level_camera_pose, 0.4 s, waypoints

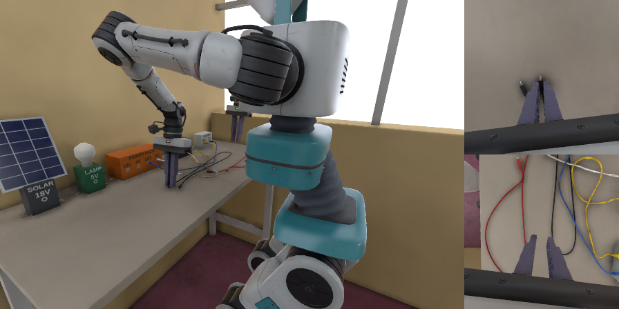R 22 255 1052, -10 99 -13, -82 -1 57, 21. L -217 337 703, -6 98 -16, -93 0 37, 9. Base. Camera 352, 1 30 95, 100 -2 0
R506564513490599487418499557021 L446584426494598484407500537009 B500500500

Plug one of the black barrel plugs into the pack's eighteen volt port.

R515562504498599483401501516021 L446584426494598484407500537000
